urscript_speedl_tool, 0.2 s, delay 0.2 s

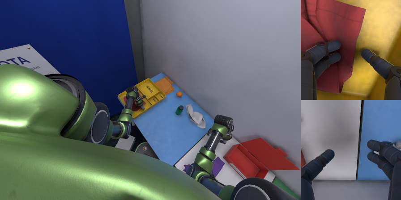R 486 812 134, 0 100 0, -68 0 73, 55, tips 0 -37 145, 12 35 146, -12 36 146. L -102 911 443, 1 100 5, 68 4 -73, 34, tips 0 26 145, 12 -25 147, -12 -25 146. Base. Camera 934, 0 87 50, 100 0 0

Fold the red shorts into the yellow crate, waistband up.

speedl(in_tool([0.000, 0.000, 0.000, 0.00, 0.00, 0.00]), a=5) # right
rq_move(143) # right
set_thumb([0.000, 0.000, 0.000]) # right
set_index([0.000, 0.000, 0.000]) # right
set_middle([0.000, 0.000, 0.000]) # right
speedl(in_tool([0.000, 0.000, 0.000, 0.00, 0.00, 0.00]), a=5) # left
rq_move(201) # left
set_thumb([0.000, -0.021, 0.000]) # left
set_index([0.000, 0.025, -0.002]) # left
set_middle([0.000, 0.026, 0.001]) # left
set_base([0.000, 0.000, 0.00])
